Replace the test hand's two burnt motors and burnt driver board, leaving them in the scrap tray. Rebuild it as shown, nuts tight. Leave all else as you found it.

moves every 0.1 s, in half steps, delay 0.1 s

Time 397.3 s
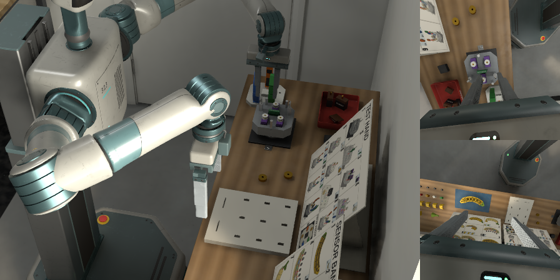C543 R497760483500600500523500597128e422708445 L545824650500600500403500524044e507754729

L514488632e422506570
L514498629
L513506627
L512510610
L509514586
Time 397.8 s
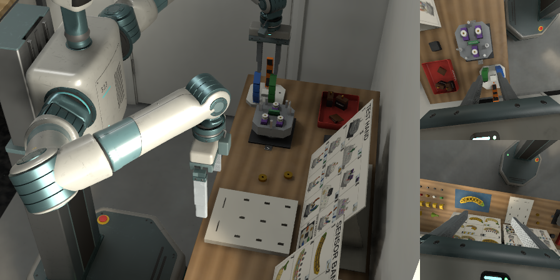C543 R497761483500600500523500597128e422709445 L548822677500600499403500524044e491756742

L505512556
L503508531
hold
hold
L497498500
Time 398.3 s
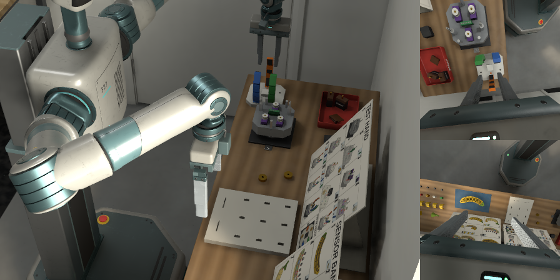C543 R497761483500600500523500597128e422708445 L549825687500600500403500524044e487758745

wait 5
L497498497
hold
hold
L498498499
hold
hold
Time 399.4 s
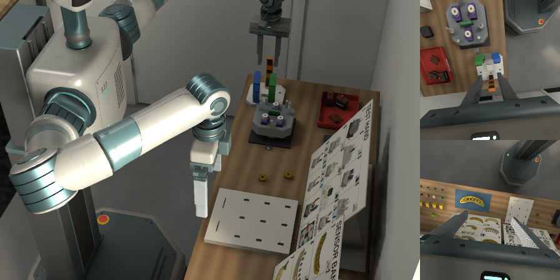C543 R497760483500600500523500597128e422708445 L549825686500600500403500524044e487757745

L498508499
L498518499
L498536499
L497550500
L497570500
L497586500
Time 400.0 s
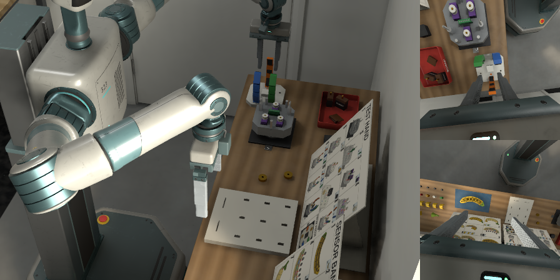C543 R497761483500600500523500597128e422708445 L549831686500600500403500524044e487760745

L498600499e510522495
L500606500e515518492
L500596500e512518492
L497576500
L497550500
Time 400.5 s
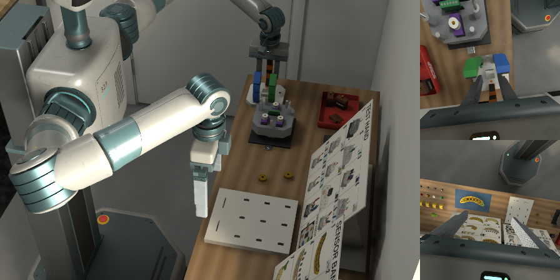C543 R497761483500600500523500597128e422708445 L549852686500600500403500524044e490764743

L497530500
hold
hold
hold
L498498499
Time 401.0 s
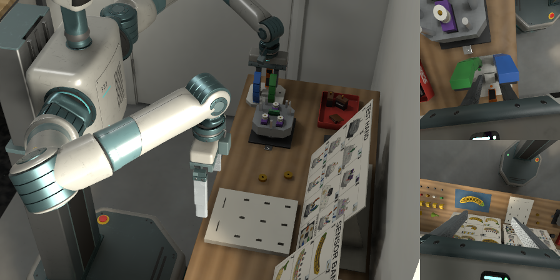C543 R497761483500600500523500597128e422708445 L549857686500600500403500524044e490765743

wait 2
L498498499500502500460
L497498500500502500460
L497498500500500500462
hold
L498484499
L498456499
L499420492
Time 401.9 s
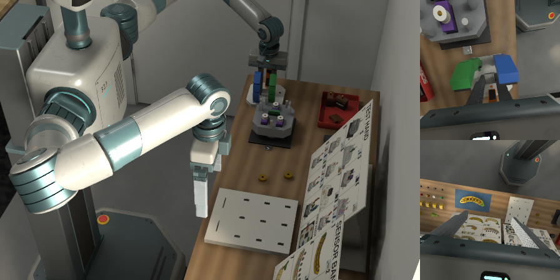C543 R497761483500600500523500597128e422708445 L549857686500600500403500524029e490765743

L499390483
L499374467
L500374450e525464482
L501386428e546464468
L501402406e559460455
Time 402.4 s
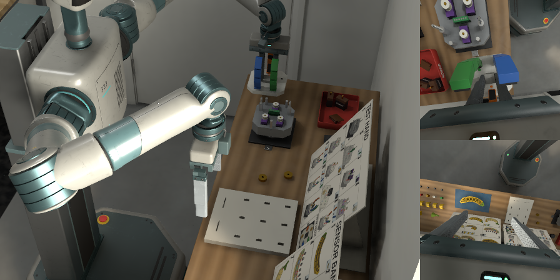C543 R497760483500600500523500597128e422708445 L550835681500600500403500524029e492759742

L502424389
L502446376
L502468371
L502490371
L500504385
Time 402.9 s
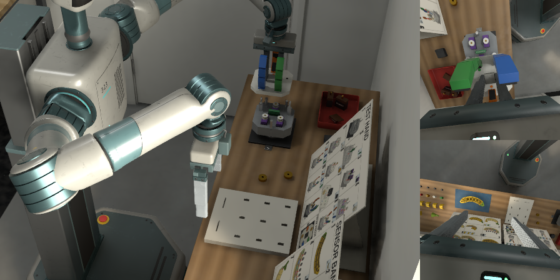C543 R497761483500600500523500597128e422709445 L551822657500600501403500524029e508753727

L501514409
L498512441
L497506469e519496474
hold
hold
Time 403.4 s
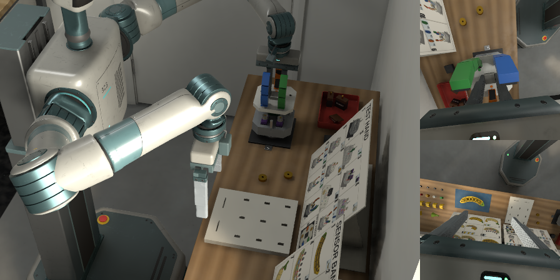C543 R497761483500600500523500597128e422709445 L551825641500600500403500524029e516753719

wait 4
L499496502
hold
hold
L499500502
L497504500
L497508500
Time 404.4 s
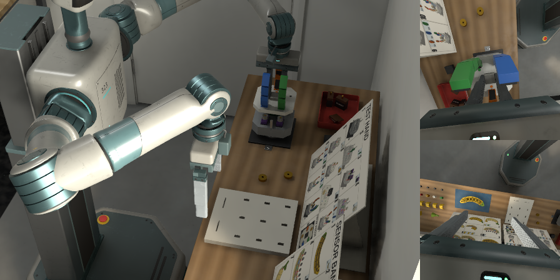C543 R497761483500600500523500597128e422709445 L551825641500600500403500524029e516753719

L497510500
L497510500
L499508502
hold
hold
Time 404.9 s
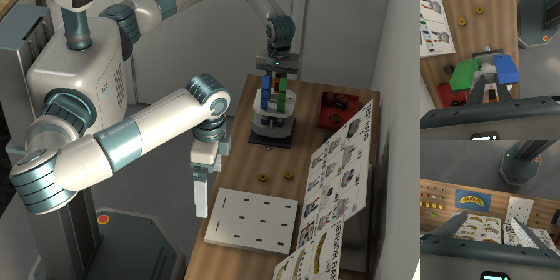C543 R497761483500600500523500597128e422709445 L551828641500600500403500524029e516754719

hold
L497496500
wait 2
L497502500
L497506500
L497512500
L497514500
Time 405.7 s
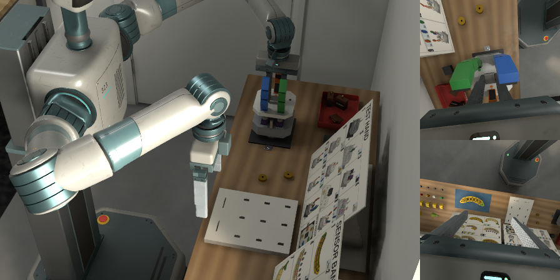C543 R497761483500600500523500597128e422709445 L551829642500600500403500524029e516755719

L497516500
L497518500
L499516502
L500510500
L500504500
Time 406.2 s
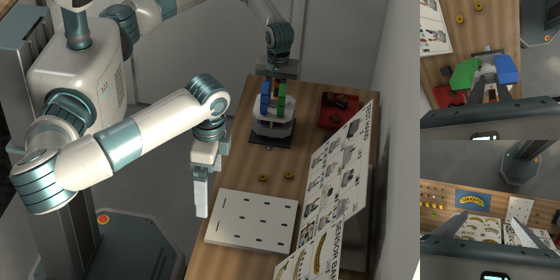C543 R497761483500600500523500597128e422709445 L551833642500600500403500524029e516757719

hold
hold
L497502500500502500510
L497502500500502500509
hold
hold
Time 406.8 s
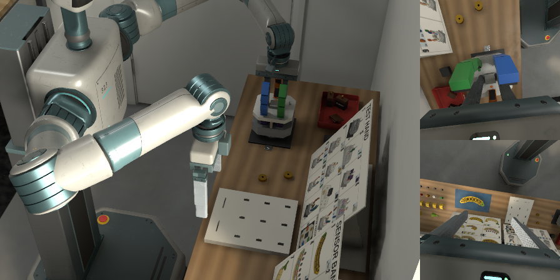C543 R497761483500600500523500597128e422709445 L551834641500600500403500525038e516757718

L497496500
L499482502
L503464500
L521456497498506499500
L545456491500514500500
L575462480500526500500e532480453
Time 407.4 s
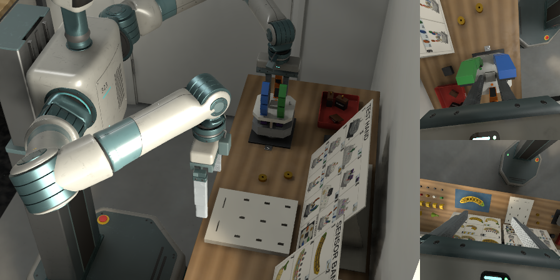C543 R497761483500600500523500597128e422709445 L553829641500600500404500527038e517755717

L598466468500534500500
L607474454501538498500
L600482443501538498500
L575490433500536497500
L545494422500534497500
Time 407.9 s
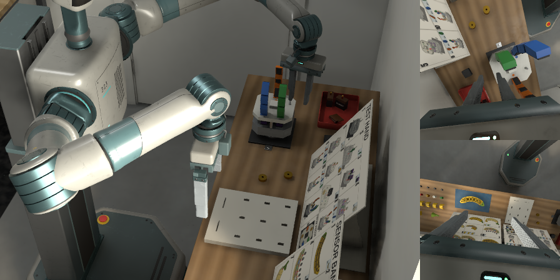C543 R497761483500600500523500597128e422708445 L573823633499600500413499549038e527753702

L508500410500534497500e533498423
L476506401500536497500e531496424
L450516395500538497500
L433524396498540499500
L428538400500538500500
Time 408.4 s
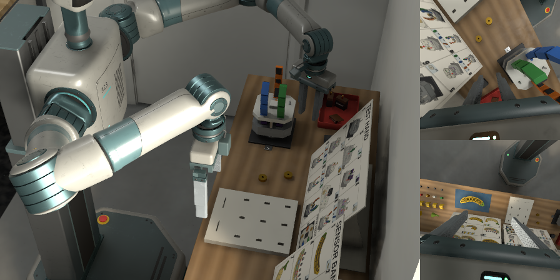C543 R497761483500600500523500597128e422709445 L572825613500600500428500570038e533753687

L428552405500538500500
L437570410500534500500
L451584419499530502500e518546429
L467600433499524502500
L483606449497518500500
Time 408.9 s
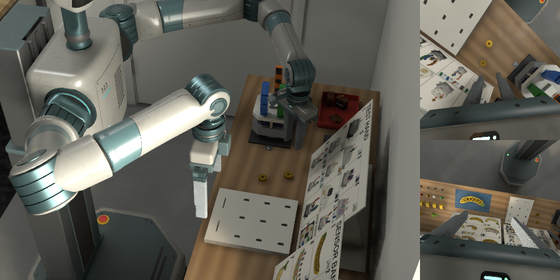C543 R497761483500600500523500597128e422708445 L560838594500600501448499586038e537761673

L490598468498512499500
L497578485498506499500
L498548496
L498522499
hold
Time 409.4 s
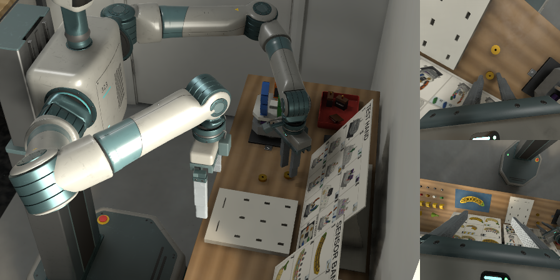C543 R497761483500600500523500597128e422708445 L558855588500600500454500589038e537770669

hold
hold
L482492500
L460488498
L427490493e500492503
L406496491e500498500
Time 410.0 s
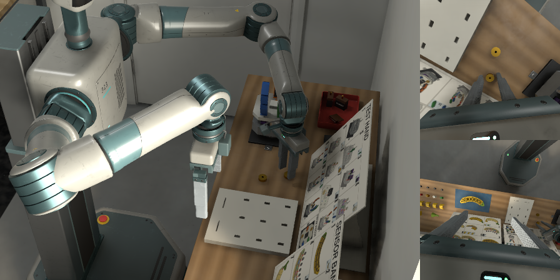C543 R497761483500600500523500597128e422708445 L555855587500600500454500589038e537769669

L406506491e501502493
L421516494
L450528497
L474534499
L492526501
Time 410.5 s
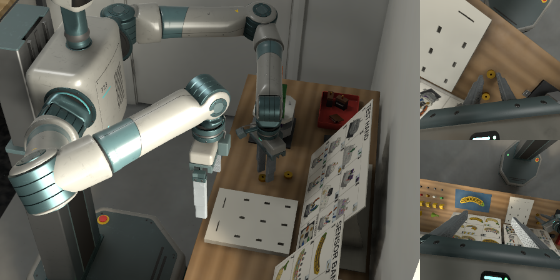C543 R497761483500600500523500597128e422708445 L539858585501600500454500589038e537771668

L496514502
hold
hold
hold
L499498502500500500462
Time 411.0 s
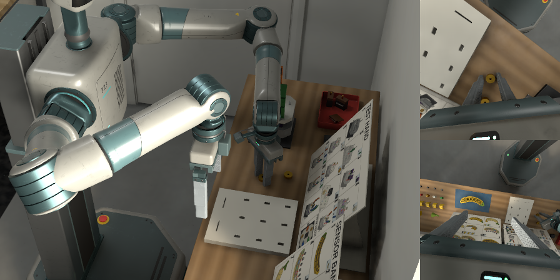C543 R497761483500600500523500597128e422708445 L539860585500600500454500589038e537773668

hold
hold
hold
L499484502
L499460502
L502428510
